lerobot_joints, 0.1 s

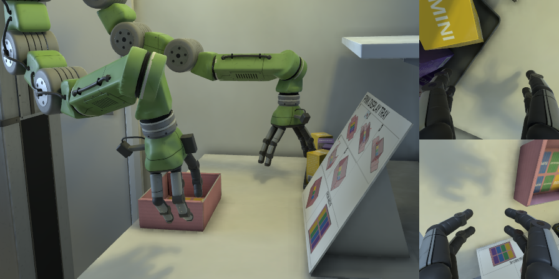R joints 35 -3 54 54 149 135 10, 490 -384 107, 15 27 -95, -2 96 27, 56, tips 19 -36 146, 18 36 147, -18 37 147, -18 -36 146. L joints -5 30 32 28 36 -110 77, 634 147 64, 0 -1 -100, -80 -60 1, 126, tips 18 75 147, 18 -74 147, -18 -74 147, -18 74 147. Torso joints 760. Base. Camera 745 -1184 405, -24 95 -21, 97 24 -2
{"right_j1.pos": 34.6, "right_j2.pos": -3.1, "right_j3.pos": 54.5, "right_j4.pos": 53.9, "right_j5.pos": 148.6, "right_j6.pos": 134.9, "right_j7.pos": 10.2, "right_grip.pos": 45, "right_thumb_x.pos": 18.6, "right_thumb_y.pos": -35.9, "right_thumb_z.pos": 146.4, "right_index_x.pos": 18.4, "right_index_y.pos": 36.3, "right_index_z.pos": 146.8, "right_middle_x.pos": -18.4, "right_middle_y.pos": 36.6, "right_middle_z.pos": 146.9, "right_ring_x.pos": -18.4, "right_ring_y.pos": -35.7, "right_ring_z.pos": 146.5, "left_j1.pos": -4.8, "left_j2.pos": 29.8, "left_j3.pos": 32.0, "left_j4.pos": 28.3, "left_j5.pos": 36.1, "left_j6.pos": -109.7, "left_j7.pos": 77.0, "left_grip.pos": 100, "left_thumb_x.pos": 18.1, "left_thumb_y.pos": 74.5, "left_thumb_z.pos": 147.0, "left_index_x.pos": 18.4, "left_index_y.pos": -74.2, "left_index_z.pos": 146.7, "left_middle_x.pos": -18.4, "left_middle_y.pos": -74.1, "left_middle_z.pos": 146.8, "left_ring_x.pos": -18.4, "left_ring_y.pos": 74.4, "left_ring_z.pos": 147.0, "t1.pos": 760.1, "forward.pos": 0.0, "left.pos": 0.0, "turn_left.pos": 0.0}

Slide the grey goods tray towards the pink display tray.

{"right_j1.pos": 34.6, "right_j2.pos": -3.2, "right_j3.pos": 54.5, "right_j4.pos": 54.0, "right_j5.pos": 148.6, "right_j6.pos": 134.9, "right_j7.pos": 10.2, "right_grip.pos": 44, "right_thumb_x.pos": 18.6, "right_thumb_y.pos": -36.5, "right_thumb_z.pos": 146.6, "right_index_x.pos": 18.4, "right_index_y.pos": 36.4, "right_index_z.pos": 146.7, "right_middle_x.pos": -18.4, "right_middle_y.pos": 36.9, "right_middle_z.pos": 147.0, "right_ring_x.pos": -18.4, "right_ring_y.pos": -36.0, "right_ring_z.pos": 146.5, "left_j1.pos": -4.6, "left_j2.pos": 33.7, "left_j3.pos": 25.2, "left_j4.pos": 27.7, "left_j5.pos": 32.9, "left_j6.pos": -103.5, "left_j7.pos": 66.5, "left_grip.pos": 100, "left_thumb_x.pos": 18.2, "left_thumb_y.pos": 74.5, "left_thumb_z.pos": 147.0, "left_index_x.pos": 18.4, "left_index_y.pos": -73.8, "left_index_z.pos": 146.7, "left_middle_x.pos": -18.4, "left_middle_y.pos": -73.8, "left_middle_z.pos": 146.9, "left_ring_x.pos": -18.4, "left_ring_y.pos": 73.8, "left_ring_z.pos": 147.1, "t1.pos": 760.1, "forward.pos": -0.1, "left.pos": 0.0, "turn_left.pos": 0.0}
